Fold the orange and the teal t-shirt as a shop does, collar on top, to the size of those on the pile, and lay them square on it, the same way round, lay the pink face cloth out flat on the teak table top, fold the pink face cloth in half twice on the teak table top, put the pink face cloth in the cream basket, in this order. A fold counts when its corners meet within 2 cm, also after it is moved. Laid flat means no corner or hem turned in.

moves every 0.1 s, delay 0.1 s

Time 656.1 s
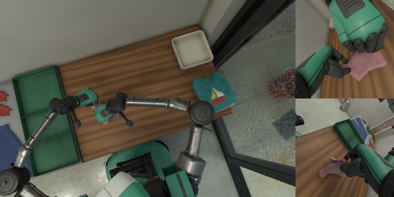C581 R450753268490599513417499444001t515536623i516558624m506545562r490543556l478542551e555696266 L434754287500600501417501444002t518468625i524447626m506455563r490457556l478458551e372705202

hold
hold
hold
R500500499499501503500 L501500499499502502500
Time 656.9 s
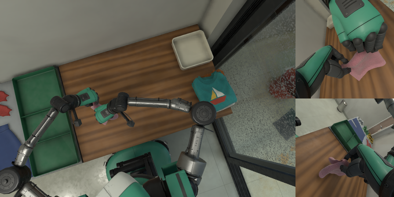C581 R450753267485598511416493447000t515536623i516558624m506545562r490543556l478542551e558698266 L435754287495600497415495447002t518469626i524448626m506455563r490457556l478458551e374703205

R498502497494505511500 L502501499495505511500
R498502496494506512500 L502501499494506512500
R498502497494506512500 L502500500494506512500
R497502496494506512500e514514495 L502501500494506512500
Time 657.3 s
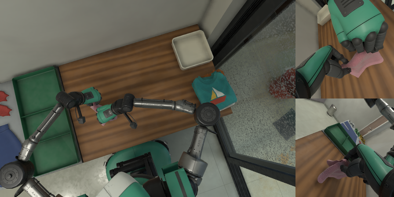C581 R448754266471596506414477454000t514537623i516559625m506545562r490543556l478542551e564704265 L435755286480598492414479454002t518469626i524448626m506455563r490457556l478458551e379700210

R497501496494506512500e514514494 L502501499494506512500
R497501496494506512500e513516494 L502501499494506512500
R498501497495505512500 L501501499495506512500
R498503496495505511500 L502502499495506511500e517492512
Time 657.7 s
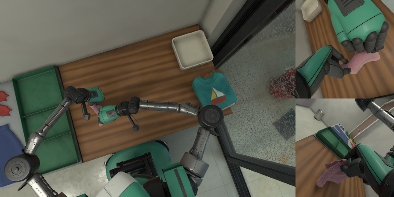C581 R446754265456590501416459464000t514537623i516559625m506545562r490543556l478542551e569710262 L435755286464592486416461463002t518469626i523449626m506455563r490457556l478458551e386697216

R498501497496504510500 L501501500496505509500
R498501497496504508500 L501501499496504508500
R498501497497503506500 L500501499497503506500
R499501498498502504500 L501500499498502504500
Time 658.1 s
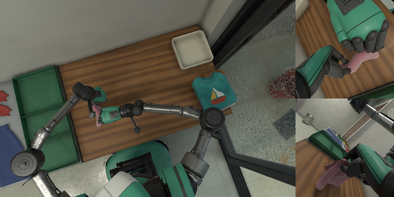C581 R445755264444583499421446471000t513537623i516559625m506545562r490543556l478542551e572717260 L435756286451585483420448472003t518470626i523449626m506455563r490457556l478458551e392695221

hold
Lt499478493i496516493
hold
hold
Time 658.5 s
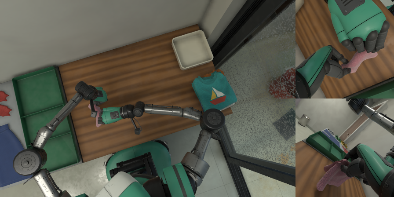C581 R445755263441581499422443474000t513538623i516559625m506545562r490543556l478542551e573719259 L435756285447583482421444474003t517470626i523449626m506455563r490457556l478458551e393695222

hold
hold
hold
hold
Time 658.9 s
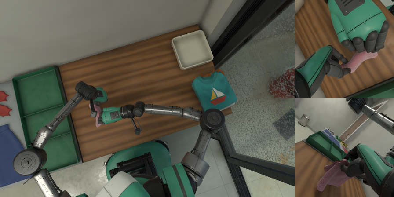C581 R445755263442581499422443474000t513538623i516559625m506545562r490543556l478542551e573719259 L435756285447583482421444474002t517469626i522448626m506455563r490457556l478458551e393695222

hold
hold
hold
hold
